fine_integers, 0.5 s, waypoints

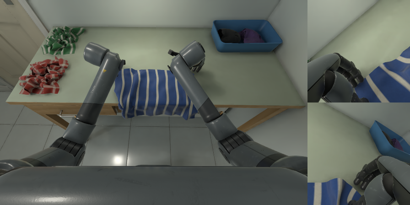R 614 -186 828, 0 0 -100, 82 -57 0, 32, tips 17 22 123, 26 71 125, 6 71 125, -15 71 121. L 621 191 823, 0 0 -100, -100 -1 0, 32, tips 16 -23 123, 26 -71 125, 6 -71 125, -15 -71 121. Base. Head 0 60. Camera 117 0 1370, 50 0 -87, 0 -100 0
61355,-18583,82843,27844,14518,59,3192,1717,2242,12330,2567,7064,12499,560,7105,12486,-1476,7125,12063,62068,19128,82288,22265,-22098,-35,3188,1648,-2259,12339,2572,-7111,12485,560,-7083,12473,-1476,-7137,12136,0,0,0,16,10506

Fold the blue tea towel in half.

61013,-18700,81559,27848,14512,63,3228,1723,2211,12335,2564,7066,12482,560,7091,12468,-1513,7137,12069,61754,19110,81413,22268,-22088,-24,3167,1637,-2273,12365,2556,-7116,12511,560,-7003,12442,-1523,-7207,12139,0,0,1,13,10505
